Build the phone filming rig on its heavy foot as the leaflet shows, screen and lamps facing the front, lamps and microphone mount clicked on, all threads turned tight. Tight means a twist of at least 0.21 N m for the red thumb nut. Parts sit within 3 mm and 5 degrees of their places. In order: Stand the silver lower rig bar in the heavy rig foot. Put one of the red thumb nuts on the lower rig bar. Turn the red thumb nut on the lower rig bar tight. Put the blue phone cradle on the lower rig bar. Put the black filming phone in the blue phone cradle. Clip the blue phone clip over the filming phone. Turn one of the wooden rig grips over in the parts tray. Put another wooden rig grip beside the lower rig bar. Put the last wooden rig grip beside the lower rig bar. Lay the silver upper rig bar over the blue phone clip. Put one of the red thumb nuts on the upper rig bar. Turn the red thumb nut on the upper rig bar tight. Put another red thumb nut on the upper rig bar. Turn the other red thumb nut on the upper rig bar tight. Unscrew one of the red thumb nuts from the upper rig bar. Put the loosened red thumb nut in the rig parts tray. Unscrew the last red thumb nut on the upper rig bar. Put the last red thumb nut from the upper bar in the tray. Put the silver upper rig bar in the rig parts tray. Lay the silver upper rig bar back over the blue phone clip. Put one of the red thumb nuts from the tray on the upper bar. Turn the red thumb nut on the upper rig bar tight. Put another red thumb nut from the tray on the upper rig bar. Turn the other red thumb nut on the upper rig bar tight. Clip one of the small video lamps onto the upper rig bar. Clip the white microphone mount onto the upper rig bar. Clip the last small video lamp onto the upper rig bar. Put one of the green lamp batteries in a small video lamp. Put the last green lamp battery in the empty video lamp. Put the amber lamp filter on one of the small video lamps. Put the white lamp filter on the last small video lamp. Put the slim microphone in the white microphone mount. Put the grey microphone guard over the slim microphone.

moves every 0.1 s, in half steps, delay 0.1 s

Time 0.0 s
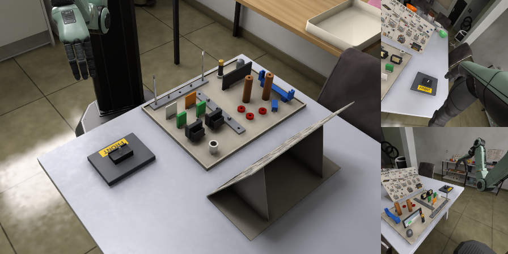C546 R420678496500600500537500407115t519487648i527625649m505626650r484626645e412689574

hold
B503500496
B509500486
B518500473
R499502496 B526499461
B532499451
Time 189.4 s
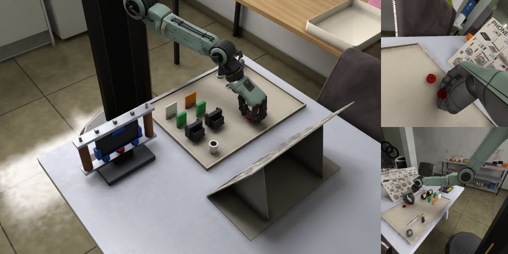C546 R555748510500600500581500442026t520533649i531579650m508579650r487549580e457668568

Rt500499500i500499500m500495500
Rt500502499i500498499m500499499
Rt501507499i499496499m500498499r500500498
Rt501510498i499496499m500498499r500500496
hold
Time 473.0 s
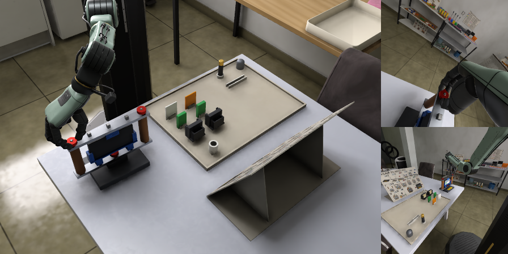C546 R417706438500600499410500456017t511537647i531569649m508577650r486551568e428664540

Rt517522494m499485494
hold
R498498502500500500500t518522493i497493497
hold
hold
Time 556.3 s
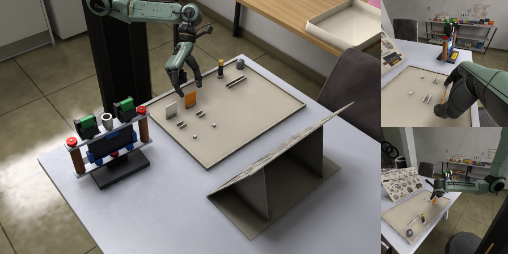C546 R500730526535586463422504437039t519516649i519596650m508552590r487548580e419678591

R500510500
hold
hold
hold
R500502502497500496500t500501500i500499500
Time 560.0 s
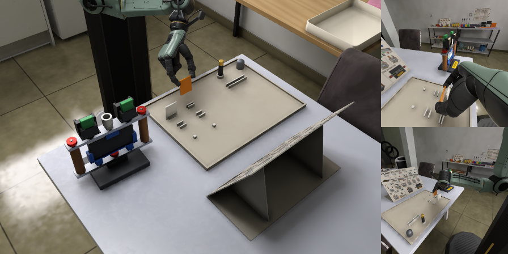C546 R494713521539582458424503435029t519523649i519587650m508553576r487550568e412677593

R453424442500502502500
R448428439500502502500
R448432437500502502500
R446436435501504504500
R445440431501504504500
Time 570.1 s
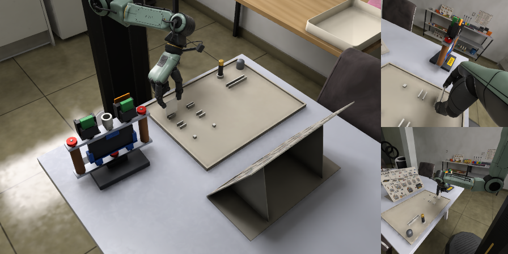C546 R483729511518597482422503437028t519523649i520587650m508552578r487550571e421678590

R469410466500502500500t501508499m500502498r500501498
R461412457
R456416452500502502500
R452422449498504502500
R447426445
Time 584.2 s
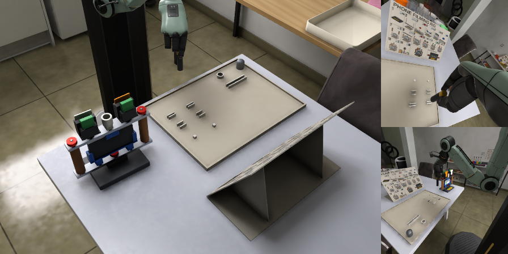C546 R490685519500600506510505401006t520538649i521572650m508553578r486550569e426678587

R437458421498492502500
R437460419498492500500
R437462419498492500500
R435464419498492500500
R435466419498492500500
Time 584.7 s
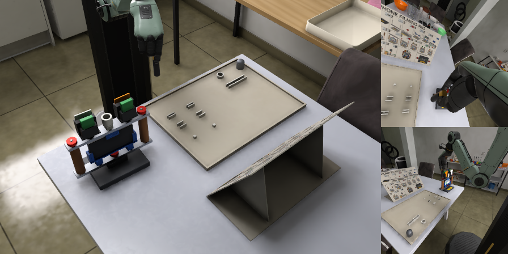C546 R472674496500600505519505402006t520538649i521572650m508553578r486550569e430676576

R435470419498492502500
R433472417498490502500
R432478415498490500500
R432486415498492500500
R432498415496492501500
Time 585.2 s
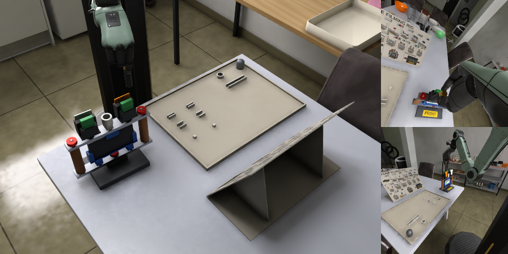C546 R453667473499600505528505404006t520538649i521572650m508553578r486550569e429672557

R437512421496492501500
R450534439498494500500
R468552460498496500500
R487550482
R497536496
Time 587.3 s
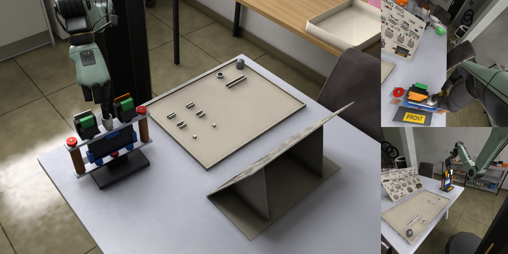C546 R439684456498600504533505406006t520538649i521572650m508553578r486550569e422671553

R500512502
R500506500
R500502500
hold
hold
Rt501505499i501496499
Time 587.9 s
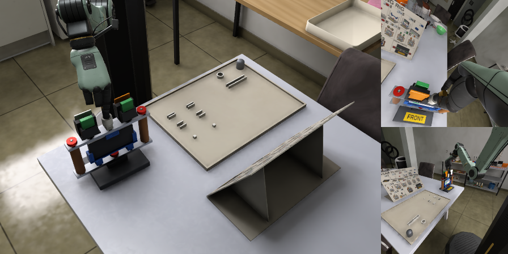C546 R439686456498600504533505406006t520538649i521573650m508553578r486550569e422671554

Rt500502500i500499500
Rt500499500i500501500
hold
Rt500499500i500501500
Rt500499500
Rt500497500i499503500
Rt500493500i499507500m500500502r500499503
Rt500491500i499510500m500498505r500499506
Rt500492500i499510500m500497506r501499507
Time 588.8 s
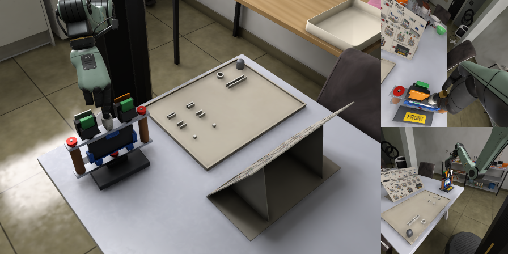C546 R439686456498600504533505406016t520531649i520579650m508553579r486550571e422671554

Ri499506500m500498505r501499506
Rm499501506r500499505
Rm499502505
Rm500501502
R500496500m500501502
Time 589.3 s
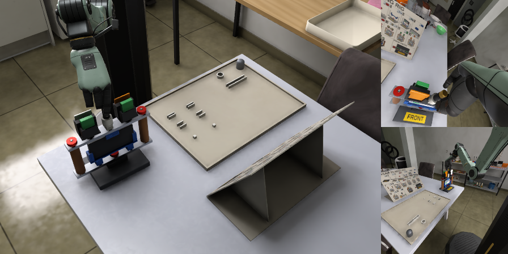C546 R439686456498600504533505406026t519525649i520587650m508552588r486548579e422671554

R500478500
R503460504
R520460523
R539470545
R556490564500498502500
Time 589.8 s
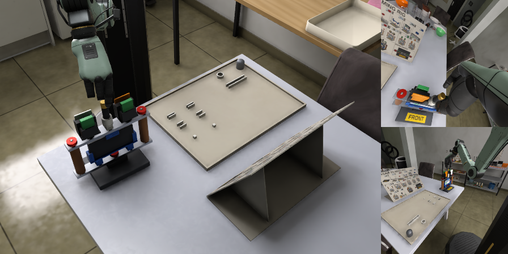C546 R442679459498600504533504406026t519525649i520587650m508552589r486548579e423670553

R564508575
R569520579502498500500
R569526579
R566528577
R566528577502498498500
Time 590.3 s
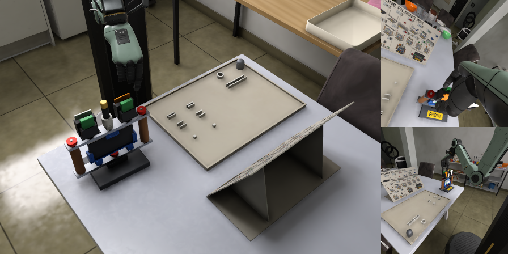C546 R460683480497600504534505406026t519525649i520587650m508552589r486548579e427675568

R566528577
R566530577500498500500
R566530577
R566530577502498498500
R566532577
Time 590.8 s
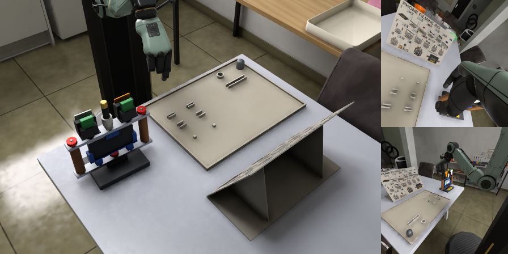C546 R479690501497600504536504407026t519525649i520587650m508552589r486548579e424678584

R564534575502498498500
R566534575
R566532575500498498500
R566532577500496500500
R566534577
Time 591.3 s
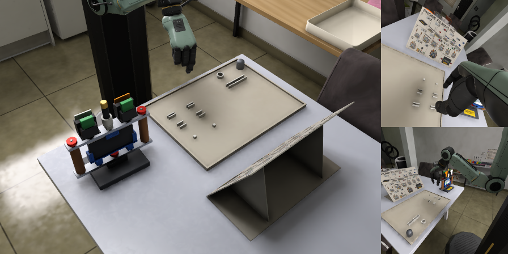C546 R497700523498600503537504407026t519525649i520587650m508552589r486548579e420678591

R566534575502498498500
R566534575
R566534575
R564536575502498498500
R564536575
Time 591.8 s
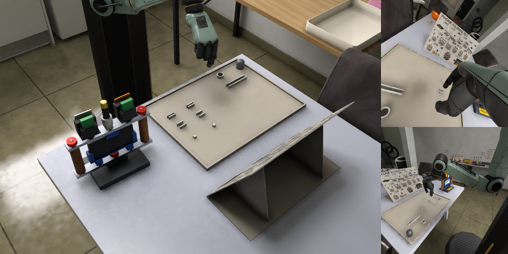C546 R516709544498600503538503408026t519525649i520587650m508552589r486548579e422678590

R566536575502498500500
R566536575
R564538573502498500500
R564538573
R564538573502498498500
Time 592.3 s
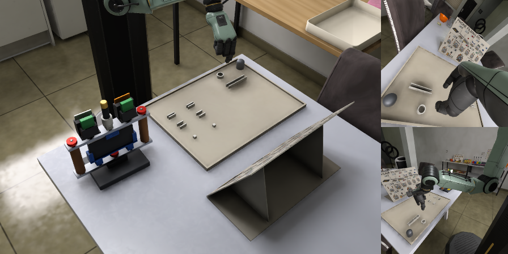C546 R534720565497600503539503408026t519525649i520587650m508552589r486548579e433677590

R564540573
R561540572502498498500
R554538563
R544536550
R527530530
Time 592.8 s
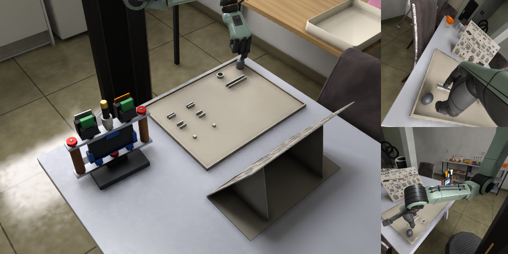C546 R550731584498600503541503409026t520525649i520587650m508552589r486548579e449674595

R512524512502498500500
R503514504
hold
hold
hold
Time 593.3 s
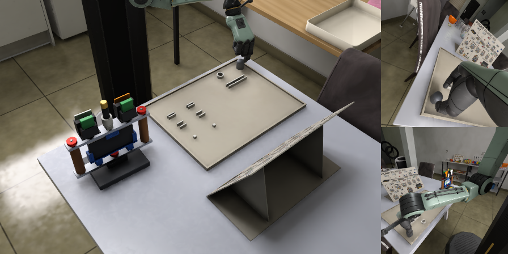C546 R553735587498600503541504409026t520525649i520587650m508552589r486548579e453672596

R500516498500500498500
R498532498
R498536498
R500534500
R500526500
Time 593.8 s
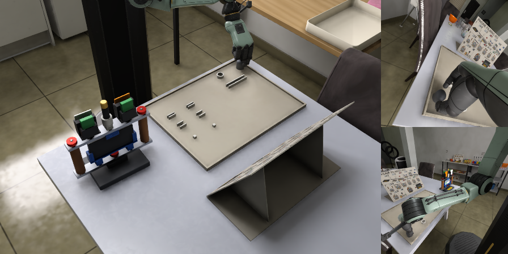C546 R553742586499600503541503409026t520525649i520587650m508552589r486548579e453672596

R500518500
R500508500
hold
hold
Rt500504500i500496500
Rt500505500i501494500
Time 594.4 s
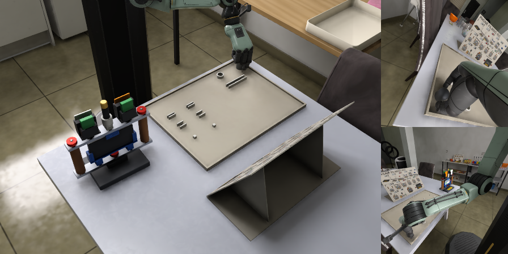C546 R553745586499600503541503409026t520525649i520587650m508552589r486548579e453672596

Rt500505500i501494500
Rt500504500i501494500
Rt500504500i500494500
Rt500504500i500494500
Rt500502499i500497499
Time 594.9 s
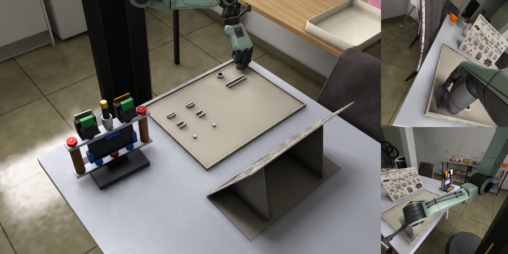C546 R553745586499600503541503409016t520531649i521580651m508553590r486548579e453672596

Rt500506498i501493498m500500497r500501497
Rt500508498m500500496r500500496
Rt500509498i501492498
Rm500500496r500500497
Rm500500496r500500497
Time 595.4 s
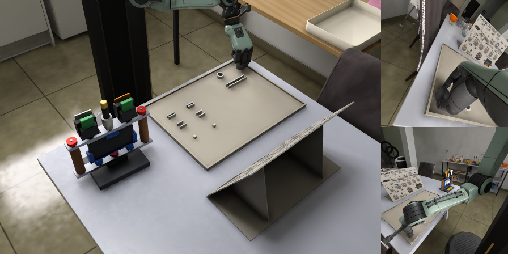C546 R553745586499600503541503409015t520532648i521578650m508553586r486548576e453672596

Rm500500496r500501497
R497490496m500500496r500501497
R493474491
R480460477m500500497r500501497
R461454457m500500497r500501497
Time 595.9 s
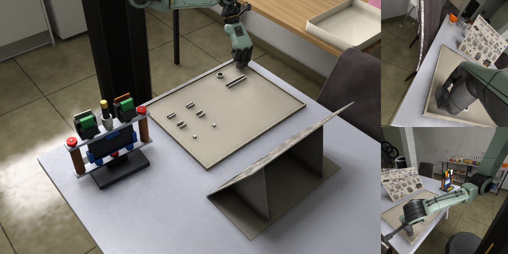C546 R552743585499600503541503409015t519532648i521578650m508553580r486550571e452673596

R447454441500502500500
R441454430m500501498r500501498
R438454426
R437454429498502500500
R437456429
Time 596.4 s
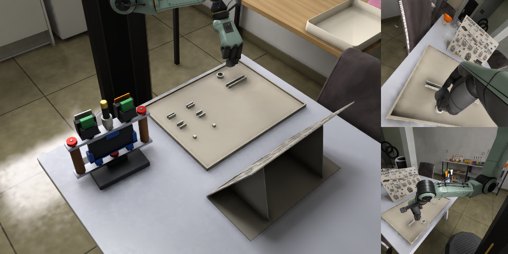C546 R538730570500600504541504409015t519532648i521578650m508554576r486551567e437677591

R436456427
R436456425500502500500
R436458425
R436458427498502502500
R436458427
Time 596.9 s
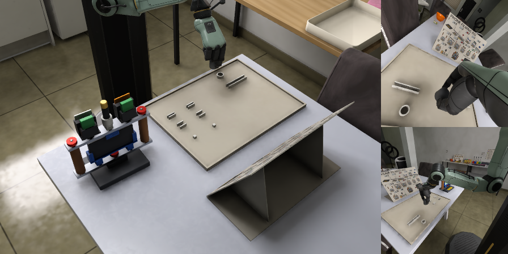C546 R521717549500600504539504408015t519532648i521578650m508554576r486551567e422678590

R438460426498502500500
R436460427
R436458427498502500500
R436460427
R436462427498502502500
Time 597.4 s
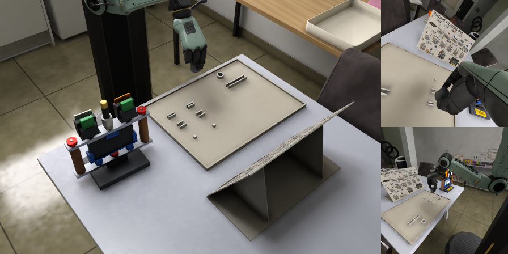C546 R503706529501600504538503408015t519532648i521578650m508554576r486551567e417678593

R436460427498504502500
R438460424
R436462425
R436462425498502500500
R436462427
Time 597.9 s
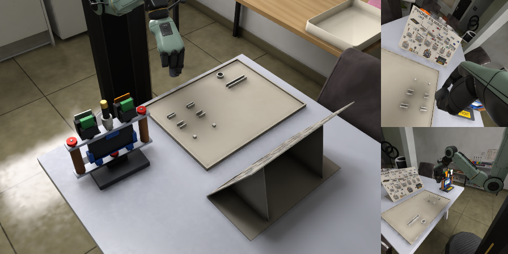C546 R485695509500600504537503407015t519532648i521578650m508554576r486551567e421678590

R436462425498502502500
R436464425498502502500
R436464425
R436464425498502500500
R436466425
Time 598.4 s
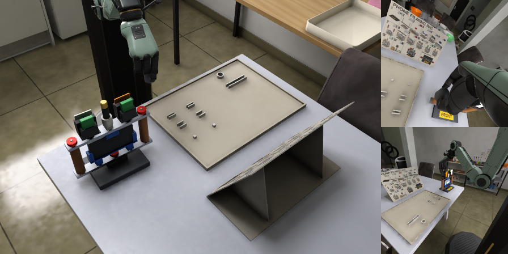C546 R467684488501600503536503407015t519532648i521578650m508554576r486551567e426677577

R434468425500502502500
R434468425500504502500
R434470423
R439478428
R446486437498502500500
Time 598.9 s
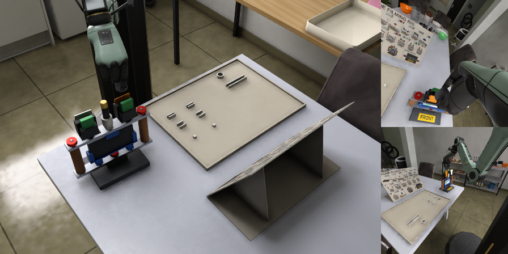C546 R449676467501600503534503406015t519532648i521578650m508554576r486551567e425672557

R461498455
R478510475
R490514489
hold
hold
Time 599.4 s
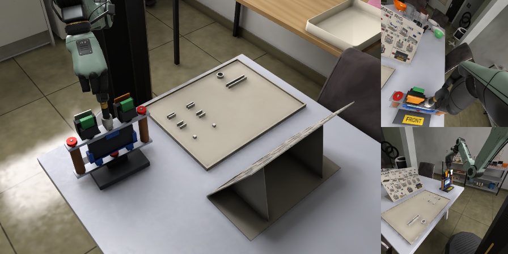C546 R439676456501600503533502406015t519532648i521578650m508554576r486551567e422669550

hold
R502506502
R502514502
R502516502
R500516500
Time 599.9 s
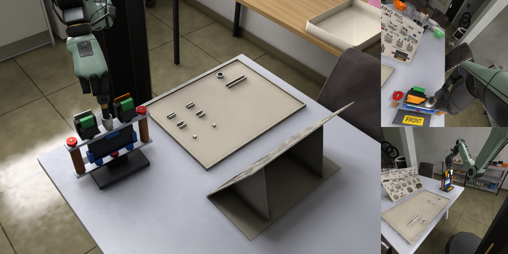C546 R439678456501600502533502406015t519532648i521578650m508554576r486551567e422670551

R500522500
R500530500
R500528500t501507499
R500518500
R500508500
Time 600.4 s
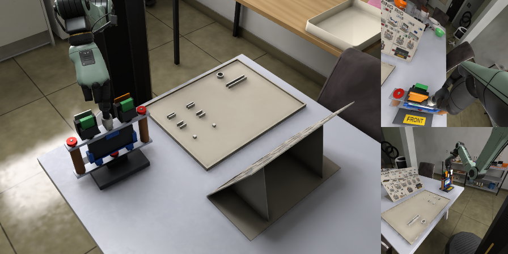C546 R440684456500600503533502406015t519532648i521578650m508554576r486551567e422671555

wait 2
Rt500504499i500496499
Rt500499500i500499500
Ri500501500
hold
Rt500499500i500501500
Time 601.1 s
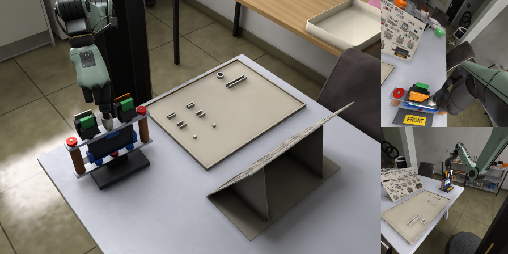C546 R440685456501600502533502406018t519530649i520579650m508554576r486551567e422671555

Ri500501500
Rt500495500i499505500m500500501r500500501
Rt500492500i499509500m500501504r500498506
Rt500490500i499511500m500498509r500499506
Rt500490500i500511500m500498509r500499507
Rt500494500m500499508r500499506
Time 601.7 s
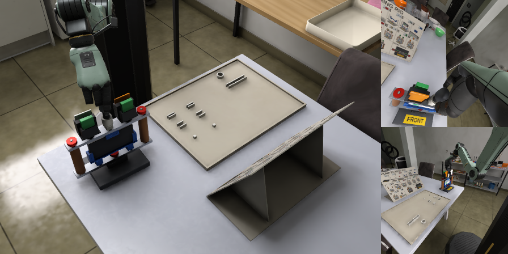C546 R440685456501600502533502406032t519521649i519591650m508553583r486550573e422672555

Rr500499505
hold
Rm500500501r500500502
R500488500
R500468500
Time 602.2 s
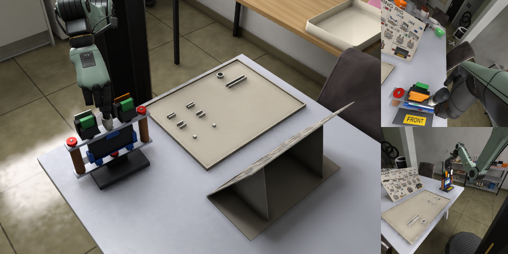C546 R440685456501600502533502406039t519516649i520596650m508552589r486549579e422672555

R500448512
R501438534
R501442562
R501456587
R502470603
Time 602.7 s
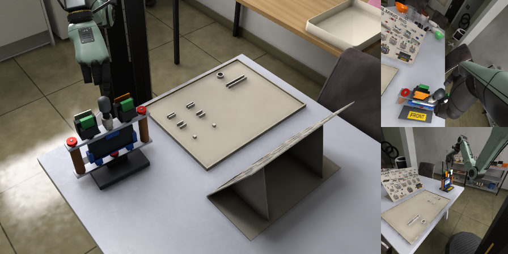C546 R440671466501600501533501406039t519516649i520596650m508552589r486549580e422671554

R502480607
R503492601
R501502589
R502512566
R502518540
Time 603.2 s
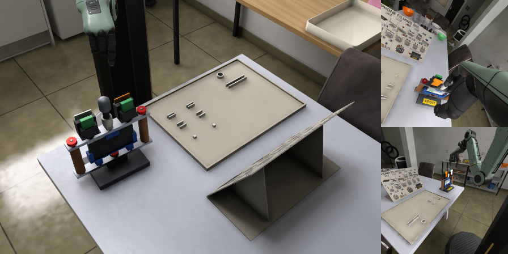C546 R440668492501600501533501406039t519516649i520596650m508552589r486549580e422676571

R501516520
R499508506
hold
hold
hold
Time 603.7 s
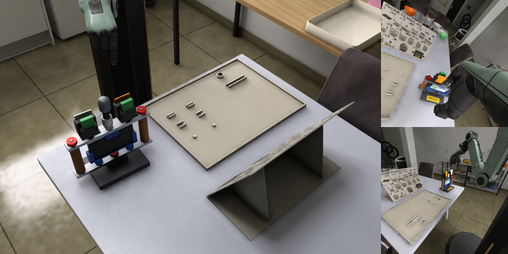C546 R441670496501600502533502406039t519516649i520596650m508552589r486549580e421677578

R498504498500508500500
R495510495500516498500
R492514489501522494500
R488516488501528492500
R488516486499532492500
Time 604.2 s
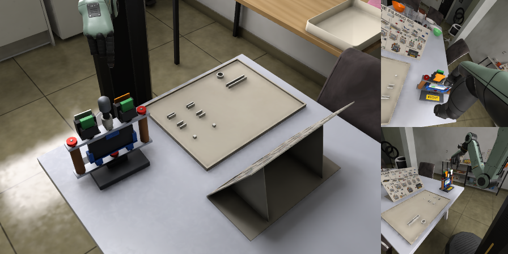C546 R439672494504600503520502402039t519516649i520596650m508552589r486549580e421677580

R488516488497534492500
R488516488497534492500
R490518487497532492500
R490518487497532492500
R488518488495534493500
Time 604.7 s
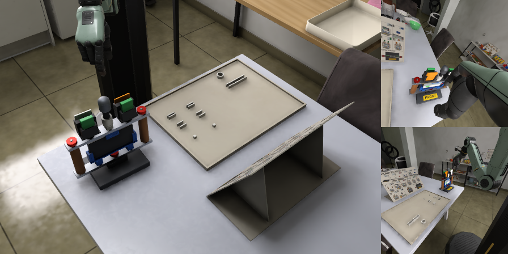C546 R436677491512599498488500401039t519516649i520596650m508552589r486549580e421678585

R488518488495534493500
R490518489495532493500
R490518487495532495500
R490518487495532495500
R490518487493532495500
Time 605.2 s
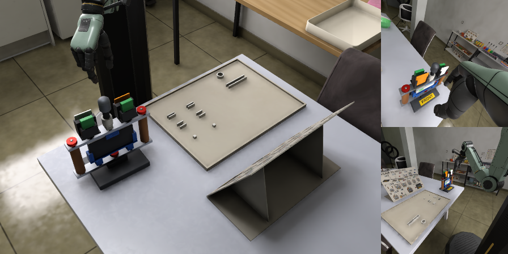C546 R433682487517598489457498410039t519516649i520596650m508552589r486549580e420678590

R490518487493534495500
R490516489493534495500
R490516489493532495500
R490518487493532495500
R490518487493534497500
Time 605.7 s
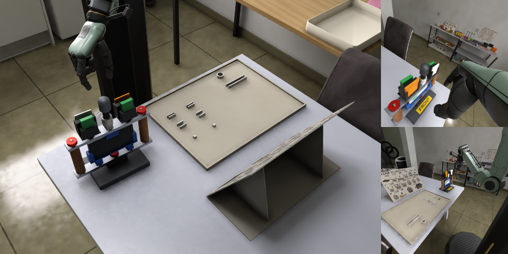C546 R431687483517596478431496428039t519516649i520596650m508552589r486549580e420678592

R492518489491532497500
R492518489490532498500
R495520491489530496500
R499522492485526494500
R501524494481522497500
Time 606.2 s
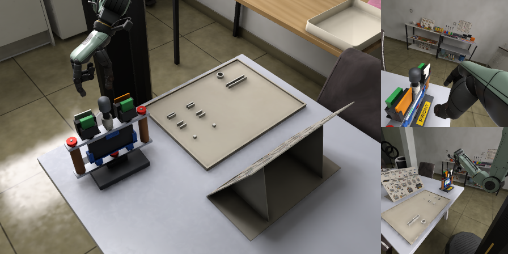C546 R428692479512592464412493453039t519516649i520596650m508552589r486549580e420678592

R505524495481518497500
R506524497479518497500
R506524497479518497500
R507524495479518497500
R505524495479518497500
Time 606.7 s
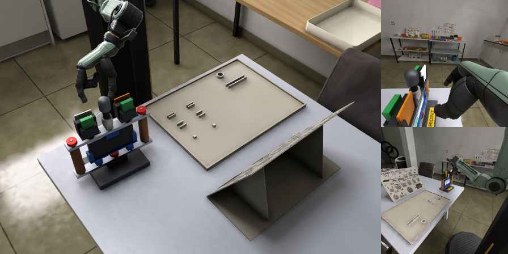C546 R429698477506583445405488472039t519516649i520596650m508552589r486549580e418678596

R505524495478518499500
R507526495478518501500
R507526495480518501500
R507526493480518501500
R509528491480518501500
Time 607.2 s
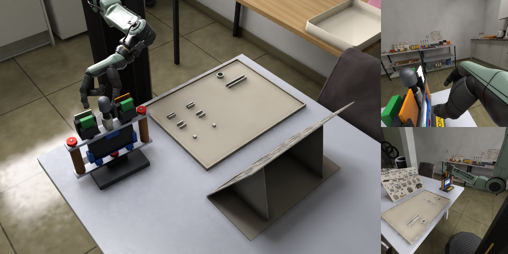C546 R431705475495570429402484491039t519516649i520596650m508552589r486549580e418678595

R508532489484516502500
R510532484492508501500
R511530482498502500500
R510526484
R506522489500500498500
